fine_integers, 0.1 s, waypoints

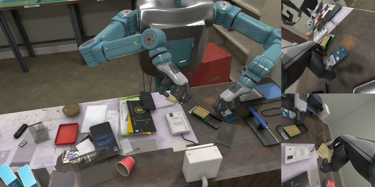R 635 -129 154, 20 -17 -96, 73 69 3, 24, tips 17 20 107, 17 74 107, 6 44 66. L 582 116 7, 10 -1 -100, -21 98 -3, 27, tips 15 -18 107, 16 -75 108, 6 -45 64. Base. Camera 1172 -288 646, -77 7 -63, 13 99 -5
63512,-12947,15360,11460,26471,-1144,2431,1652,1952,10671,1692,7368,10701,614,4399,6552,58179,11621,749,-3190,30288,-269,2688,1510,-1801,10720,1620,-7514,10778,629,-4465,6429,0,0,0

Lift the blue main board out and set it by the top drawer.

63546,-12905,15301,11347,26426,-1128,979,1587,2164,10563,1732,7082,10624,612,4400,6542,58234,11323,2624,-3204,30318,-301,3855,1489,-953,11642,1513,-8370,11678,629,-4415,6929,28,23,-1
